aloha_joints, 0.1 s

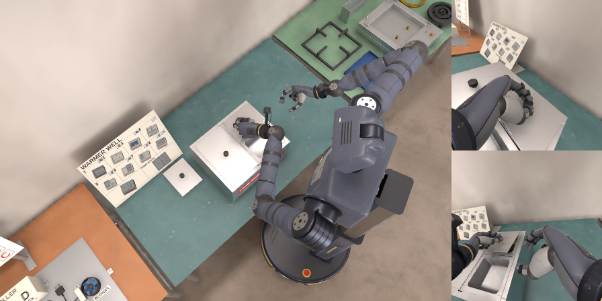R joints 86 107 -135 133 -45 -15 171, 358 -312 283, 34 69 -64, 89 -45 0, 41, tips 15 19 124, 24 75 125, 6 75 125, -10 40 66, -22 39 59. L joints 32 -8 -74 81 -26 -77 134, 515 -188 219, 47 -57 -67, -77 -64 0, 12, tips 15 -34 123, 23 -58 124, 8 -65 126, -10 -43 56, -22 -42 51. Torso joints 889. Base. Camera 157 508 1737, 22 -32 -92, -89 -46 -5
[0.563, -0.134, -1.285, 1.411, -0.449, -1.352, 2.347, 0.13, 0.015, -0.034, 0.123, 0.023, -0.058, 0.124, 0.008, -0.065, 0.126, -0.010, -0.043, 0.056, -0.022, -0.042, 0.051, 1.494, 1.872, -2.348, 2.322, -0.786, -0.270, 2.991, 0.43, 0.015, 0.019, 0.124, 0.024, 0.075, 0.125, 0.006, 0.075, 0.125, -0.010, 0.040, 0.066, -0.022, 0.039, 0.059, 0.889, 0.000, 0.000, 0.000]

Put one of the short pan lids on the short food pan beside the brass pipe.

[0.618, -0.128, -1.363, 1.395, -0.420, -1.386, 2.415, 0.00, 0.016, -0.057, 0.114, 0.022, -0.053, 0.122, 0.006, -0.045, 0.116, -0.010, -0.043, 0.056, -0.021, -0.042, 0.051, 1.498, 1.874, -2.352, 2.322, -0.790, -0.269, 2.993, 0.43, 0.016, 0.019, 0.124, 0.024, 0.075, 0.125, 0.006, 0.075, 0.125, -0.010, 0.040, 0.066, -0.021, 0.039, 0.060, 0.889, 0.000, 0.000, 0.000]
